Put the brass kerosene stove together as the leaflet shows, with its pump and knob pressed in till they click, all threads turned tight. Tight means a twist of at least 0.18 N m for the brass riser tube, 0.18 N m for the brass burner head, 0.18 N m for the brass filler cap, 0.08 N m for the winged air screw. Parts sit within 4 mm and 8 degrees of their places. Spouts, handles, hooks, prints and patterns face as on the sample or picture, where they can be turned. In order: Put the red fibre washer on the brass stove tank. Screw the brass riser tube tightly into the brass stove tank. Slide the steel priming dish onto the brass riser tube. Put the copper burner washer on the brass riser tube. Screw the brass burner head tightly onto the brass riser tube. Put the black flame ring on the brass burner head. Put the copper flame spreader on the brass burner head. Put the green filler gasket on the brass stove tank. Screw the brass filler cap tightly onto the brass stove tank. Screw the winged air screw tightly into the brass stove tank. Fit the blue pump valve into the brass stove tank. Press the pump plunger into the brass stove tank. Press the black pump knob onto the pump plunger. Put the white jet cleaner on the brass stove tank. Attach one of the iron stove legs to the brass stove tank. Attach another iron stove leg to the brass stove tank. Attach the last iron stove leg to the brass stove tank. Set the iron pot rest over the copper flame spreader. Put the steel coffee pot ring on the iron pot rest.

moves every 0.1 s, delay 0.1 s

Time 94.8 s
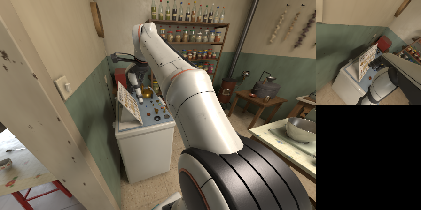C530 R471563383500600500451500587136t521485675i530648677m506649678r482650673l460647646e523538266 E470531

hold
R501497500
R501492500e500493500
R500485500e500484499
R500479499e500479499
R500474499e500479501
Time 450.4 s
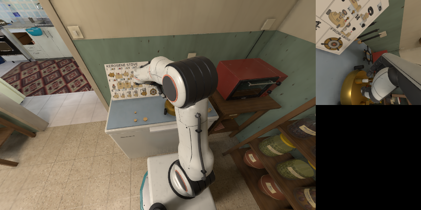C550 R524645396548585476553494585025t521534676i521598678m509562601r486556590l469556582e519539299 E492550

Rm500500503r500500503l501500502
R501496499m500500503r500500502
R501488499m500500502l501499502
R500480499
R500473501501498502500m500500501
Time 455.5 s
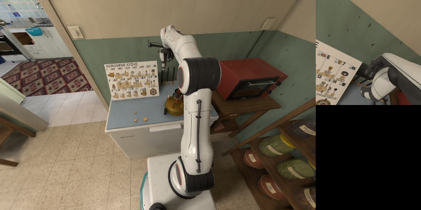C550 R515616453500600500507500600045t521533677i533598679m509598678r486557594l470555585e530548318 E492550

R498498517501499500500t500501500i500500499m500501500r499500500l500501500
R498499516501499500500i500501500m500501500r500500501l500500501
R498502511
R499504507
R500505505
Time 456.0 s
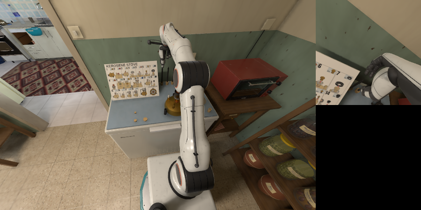C550 R514616461501600500505500600042t521535677i533598678m509598678r486557594l469555585e529554325 E492550

R500505505501499501500
R500505503
R500504500
R500503498
R500502498
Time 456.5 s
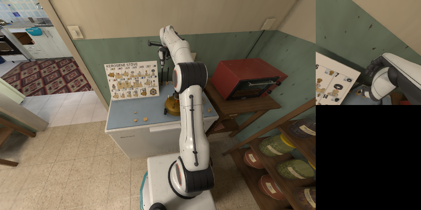C550 R514619463500600501504499600042t521535677i533598678m509598678r486557594l469555585e529555326 E492550

R501501499
hold
R501500499
hold
hold
hold
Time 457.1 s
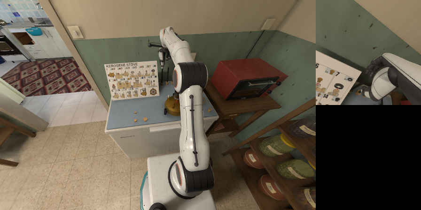C550 R514620463500600501504499600042t521535677i533598678m509598678r486557594l469555585e529555326 E492550

R499506498t500506500i500496500m500496500
R498513497500501499500
R498518498t500506500i500496500m500496500
R500518499500500500500t500505500i500496500m500496500
R501515499t500505500i500496500m500496500
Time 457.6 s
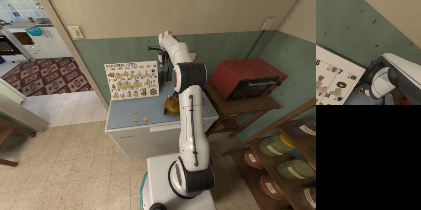C550 R513627463500600500505500600031t522541677i533593678m509593678r486557594l469555585e529556326 E492550

R501509499i500496500m500496500
Rt500505500i500496500m500496500
Rt500505500i500496500m500496500
Rt500505500i500496500m500496500
Rt500505500i500496500m500496500
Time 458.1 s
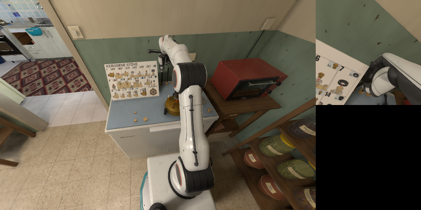C550 R513630463500600500505500600017t522549677i533587678m509587678r486557594l469555585e529556326 E492550

Rt500505500i500496500m500496500
Rt499505500i500496500m500496500
Rt499505500i500495500m500496500
Rt500505500i500495500m500495500
Rt500500499i500495500m500501500
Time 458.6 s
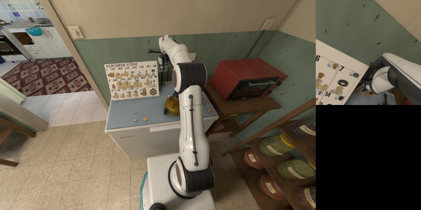C550 R513630463500600500505500600005t521555677i534580678m509582678r486557594l469555585e529556326 E492550

Ri500495500m500501500
Ri500495500
Rt500504499i500500499m500497499r500500499
Rt500508499i499500499m500496499r500500497l501500498
Rt501509498i499500499m500495498r500500496l501501496
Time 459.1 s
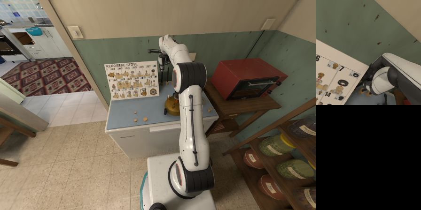C550 R513630463500600500505500600002t522556676i533576677m509582678r486557593l470555584e529556326 E492550

Ri499498499r500500496
Rt500506498i500497499r500500496l501501496
Rm499495498r500500496l501501496
Rr500500496
Rt499507498r500501496l500501497
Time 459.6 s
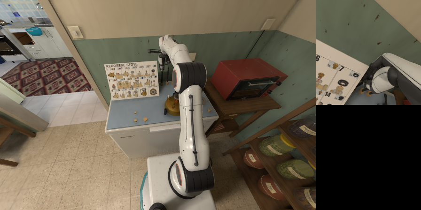C550 R513630463500600500505500600000t522557676i533575677m508582678r486557587l470557578e529556326 E492550

R501495499m500495498r500501496l500501497
R501491498r500501496l500501497
R501486498t499508497m500494497r499501496l500501497
R502483497r499501497l500501497
R503480494t499509497i499498499m500493497r499502498
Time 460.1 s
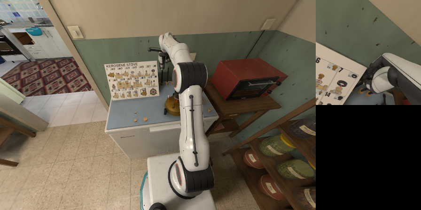C550 R513625462500600501505499600000t522558676i533575677m509582678r486558581l469559573e529555325 E492550

R505479491
R508476488500501500500r500502499
R511475484r500502499
R514474479
R516475475500501500500
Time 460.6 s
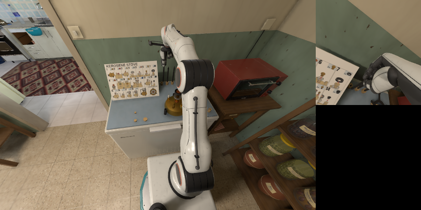C550 R518613455500600501506499600000t522558676i533575677m509582678r486561579l469559572e531548318 E492550

R519477470
R522480466500502500500
R524484464
R524488463500501499500
R524492463500502499500
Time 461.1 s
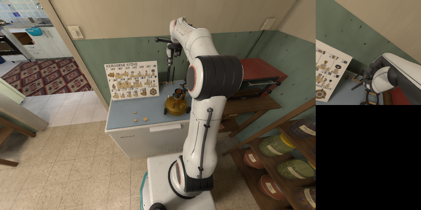C550 R529604438500600503509497600000t522558676i533575677m509582678r486561579l469559572e535537299 E492550

R523495466500502500500
R521498469
R518501473500501499500
R515502478
R512503482
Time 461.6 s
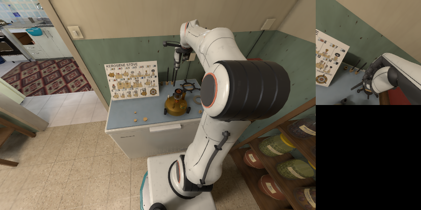C549 R539603423501600505511495599000t522558676i533575677m509582678r486561579l469559572e536532283 E492550

R508505486499501500500
R506507490
R504508494
R503509496t498509497i500499500m500492497
R501508498
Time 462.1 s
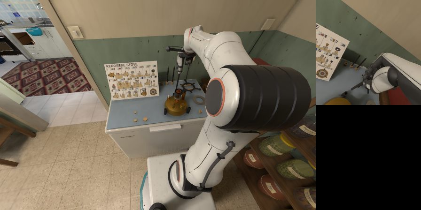C550 R542608418501600504512496599000t522558676i533575677m509582678r486561579l469559572e537532279 E492550

R501507498
R500506499
R500505499
R500504499
R500502499
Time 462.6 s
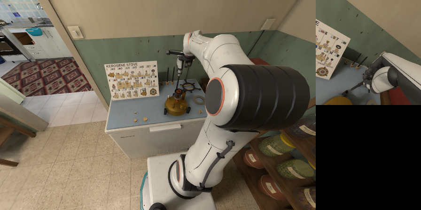C550 R543611418501600504512496599000t522558676i533575677m509582678r486561579l469559572e537532279 E492550

hold
hold
R501499499
hold
hold
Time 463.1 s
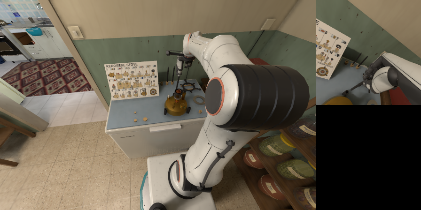C550 R543612418501600504512496599000t522558676i533575677m509582678r486561579l469559572e537532280 E492550

R500499499
hold
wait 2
R500499498
R499499497
R497499496
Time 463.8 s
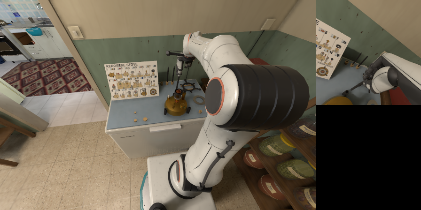C550 R542612418501600504512496599000t522558676i533575677m509582678r486561579l469559572e537532279 E492550

R496498495
R496498495
R497499495
R497500495t497509497i500499500m499491496
R497500495
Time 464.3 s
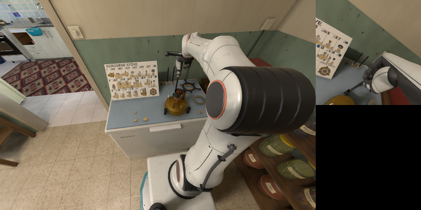C550 R540612416501600504512496599000t522558676i533575677m509582678r486561579l469559572e536532277 E492550

R497500496
R497501496
R498502496
R498502497
R499502498
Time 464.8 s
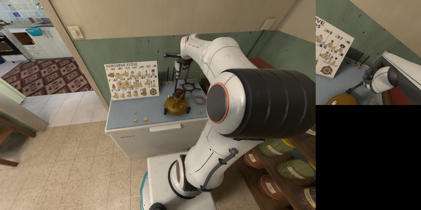C550 R539613414501600504512496599000t521558676i533575677m509582678r486561579l469559572e536531276 E492550

R500503498
R500504499
R500505499
R500505499
R500505499
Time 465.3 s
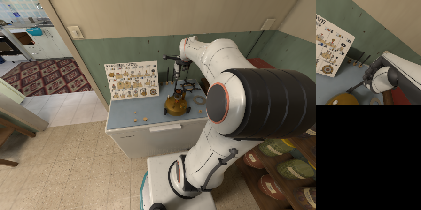C550 R538616414501600504512496599000t521558676i533575677m509582678r486561579l469559572e536531276 E492550

R500505499
R500505499
R500504499
R500504500
R500504500
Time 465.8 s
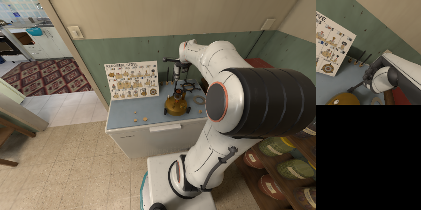C550 R538619414501600504512496599000t521558676i533575677m509582678r486561579l469559572e536532277 E492550

R501505499
R501504499
R500504499
R500505499500500499500
R501506499
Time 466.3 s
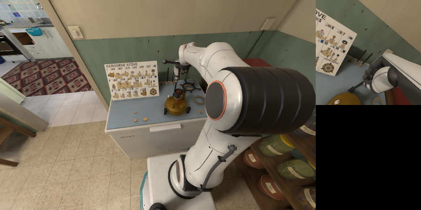C549 R538622414501600504512496599000t521558676i533575677m509582678r486561579l469559572e536532278 E492550

R500499499500500500500
R501497499
hold
hold
hold
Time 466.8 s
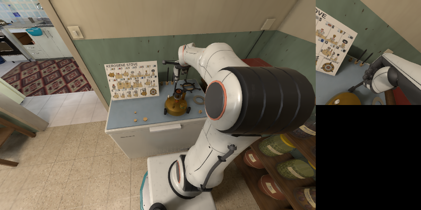C550 R538622414501600504512496599000t521558676i533575677m509582678r486561579l469559572e536532278 E492550

hold
hold
R501500500
R501503500
R501504500
R500505499
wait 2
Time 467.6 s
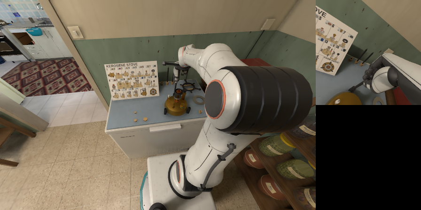C549 R538624414501600504512496599000t521558676i533575677m509582678r486561579l469559572e536532278 E492550

R501501499499500500500
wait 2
Rt498507498m500493497
R500500499t499502499m500498499
Rt500499500i500501500m500501500
R500498500t500499500i500502500m500501500
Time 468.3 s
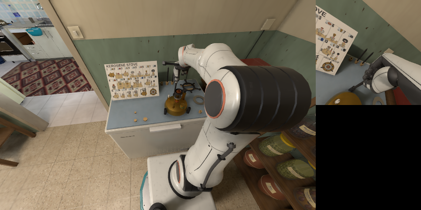C549 R538623414501600503512497599000t521557676i533575677m509582678r486561579l469559572e536532279 E492550

R500489499t500498500i500503500m500502500
R500479500t500498500i500503500m500502500
R499467506t500493500i500507500m500506500r500499502l500499502
R497464515500499500500t500487500i500513501m500511500
R493477532499498500500t500483500i500517501m500515500r500497509l501497507
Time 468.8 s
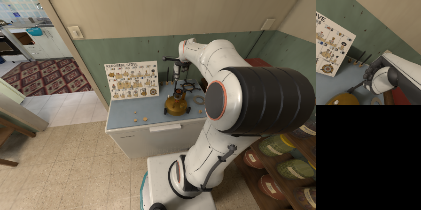C549 R538613416501600503512497599011t521552676i533581677m509587678r486560580l469559573e536532279 E492550

R490494547499498500500t500485500i500515500r500498506l501498505
R488506555499498500500i500509500m500505500l501497505
R488507554500498501500m501500500r500500503l501498504
R488508552500498501500
R488507552501498501500m500499500r500500503
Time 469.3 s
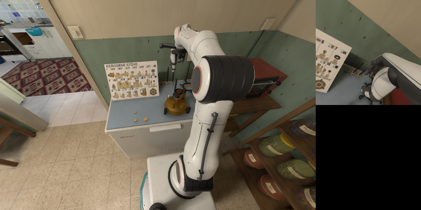C550 R532612442501600500508500600042t521535676i533598678m509599678r486558588l470554581e535541307 E492550

R489507548501498501500r500500503l501500502
R491507542r500500503l500501502
R494510531502499500500r500500503
R496513521502499500500r500499502l500501501
R498512510
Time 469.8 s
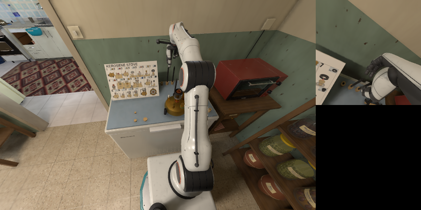C550 R528617463501600499505501600042t521535676i533598678m509598678r486558593l470555584e534556327 E492550

R500510503
R500505499l500500501
R501501499
hold
R500500499
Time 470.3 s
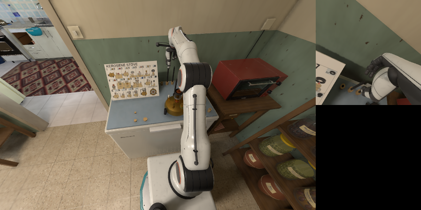C550 R527620465500600500505500600042t521535676i533598678m509598678r486557594l469555585e534557328 E492550

hold
hold
R500505499t500502500i500498500m500497500
R500512498500499500500t500504500i500495500m500494500
R500518498t500504500
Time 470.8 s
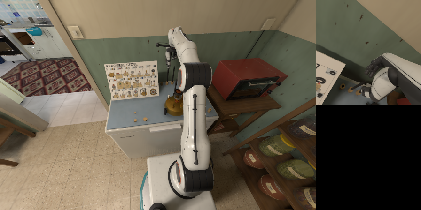C550 R527622465500600500505500600040t521536676i533597678m509597678r486557594l469555585e534557328 E492550

R501518499t500504500i500495500m500494500
R501514499t500503500i500495500m500494500
R500508499t500503500i500495500m500494500
R500503499t500504500i500495500m500494500
Rt500504500i500495500m500494500
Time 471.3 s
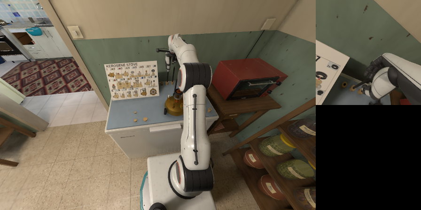C550 R527630465500600500504500600026t521541676i533589678m509587678r486557594l469555585e534557328 E492550

Rt500504500i500495500m500494500
Rt500504500i500495500m500494499
Rt500504500i500495500m500494499
Rt500504500i500495500m500495500
Rt500504500i500495500m500496500
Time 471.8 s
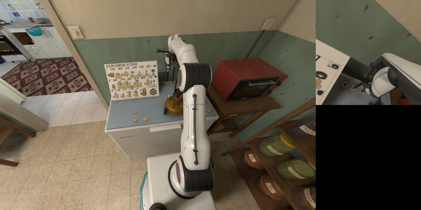C550 R527630465500600500504500600011t522547676i534581678m509578678r486557594l469555585e534557328 E492550

Rt500504500i500494500m500496500
Rt500504500i500494500
Rt500505500
Rt500503499i500499499l501500499
Rt500507498i499498498m500497498r500501497l501501497
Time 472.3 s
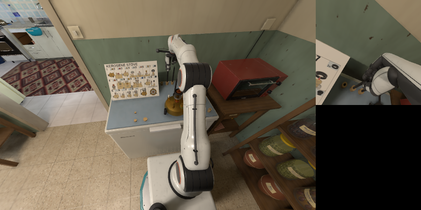C550 R527630465500600500504500600002t521551677i534575679m509574678r486557594l469555585e534557328 E492550

Rt501510496i498496497m500495497r500500496l501501496
Ri498495498r500500496
Rt501510497i499494498m499495498r500500496l501501496
Rr500500496
Rr500500496l501501497
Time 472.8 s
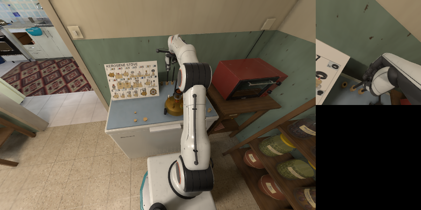C550 R527630465500600500504500600000t522553676i534575678m509572677r486557588l470557580e534557328 E492550

Rm500497499r500501496l500501497
hold
Ri498493498r499501496l500500497
R500498499r499501496l500501497
hold
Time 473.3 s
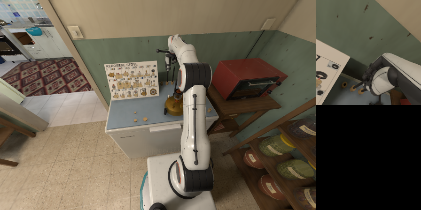C550 R527630465500600500504500600000t521554676i534575678m508571677r486558583l470558575e534557328 E492550

hold
Rt501509498m500497499r500502499l500501499
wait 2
R500494498t501510497i498493498r499502499
R500490498
R500486498
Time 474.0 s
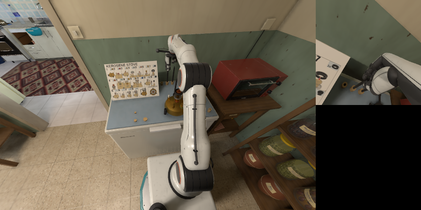C550 R527629465500600500504500600000t521554676i534575679m508570677r486561580l469560573e534557328 E492550

R500484497
R500481494
R500477491
R500474487
R500473483500501500500
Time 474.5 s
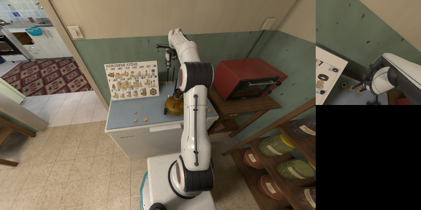C550 R527619463500600501504499600000t521554676i534575679m508570677r485561580l469560573e534553324 E492550

R499472477
R499471472
R499472467
R499474462500501500500
R498477457
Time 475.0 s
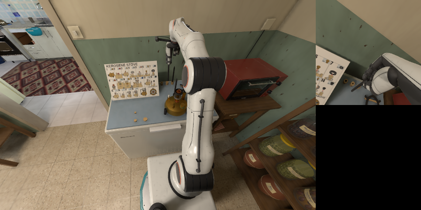C550 R526605449500600502505498600000t521554676i534575679m508570677r485561580l469560573e534542308 E492550

R498479454499501500500
R498482452499501500500
R498484450499501500500
R498486449499501500500
R498488449499501500500
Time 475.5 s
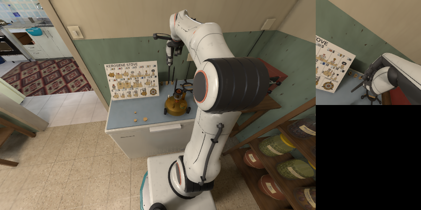C550 R524595424500600503508497600000t521554676i534575679m508570677r485561580l469560573e535532282 E492550

R498491450499501500500
R498494451499501500500
R498498453499501500500
R498502455
R498506460498501500500
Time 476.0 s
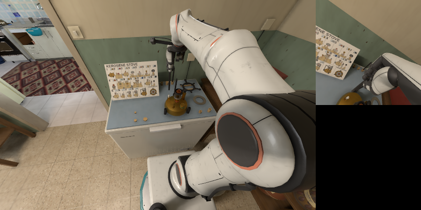C549 R522592398500600505510495599000t521554676i534575679m508570677r485561580l469560573e537531256 E492550

R498510464
R499513470499501500500
R500514474
R499515480
R499515485
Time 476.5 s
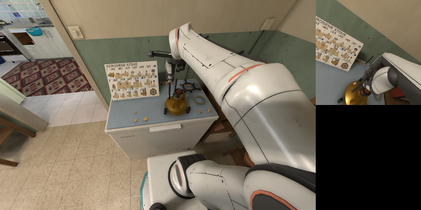C549 R521598381500600505511495599000t521554676i534575679m508570677r485561580l469560573e540534242 E492550

R500515490
R500514494
R500513496
R501511498500501499500
R501509499
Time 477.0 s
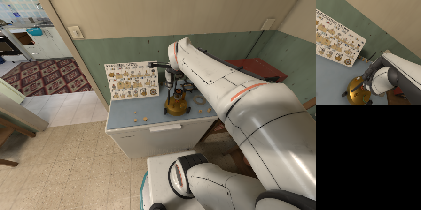C549 R521606377500600504511496599000t521554676i534575679m508570677r485561580l469560573e540535239 E492550

R500508500500500500500
R500507500
R501506500
R501503499
R500502500
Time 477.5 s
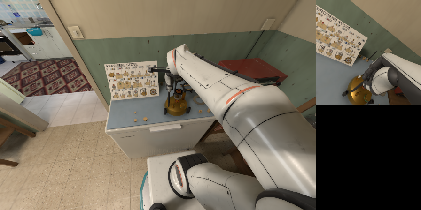C549 R521611377501600504512496599000t521554676i534575679m508570677r485561580l469560573e540535239 E492550

R500501500
hold
hold
hold
hold
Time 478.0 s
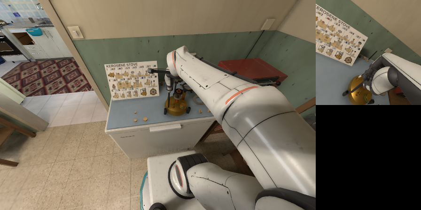C549 R521611377501600504512496599000t521554676i534575679m508570677r485561580l469560573e540535240 E492550

hold
hold
hold
hold
R501500500
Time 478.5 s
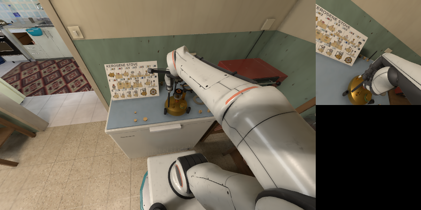C549 R521611377501600504512496599000t521554676i534575679m508570677r485561580l469560573e540535240 E492550

R501501501
hold
hold
hold
R499499499
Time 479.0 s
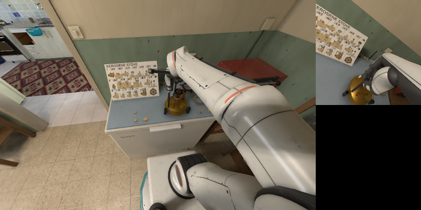C549 R521612377501600504512496599000t521554676i534575679m508570677r485561580l469560573e540535240 E492550

R497499498
R496499497
R495499497
R495499498
R496500498
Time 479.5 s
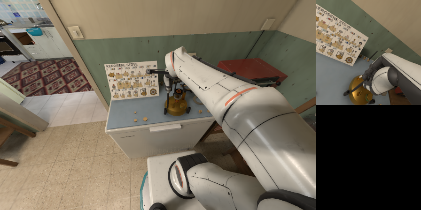C549 R519612376501600504512496599000t521554676i534575679m508570677r485561580l469560573e541535239 E492550

R496500497
R495500497
R495501498
R496502498
R498502499
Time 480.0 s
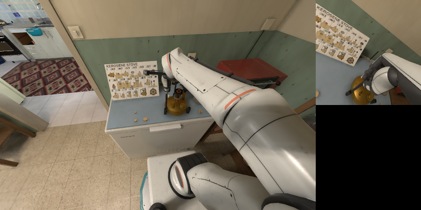C549 R516612375501600504512496599000t521554676i534575679m508570677r485561580l469560573e542535239 E492550

R499502499
R499504499
R500505499
R501505500
R502505500500500501500
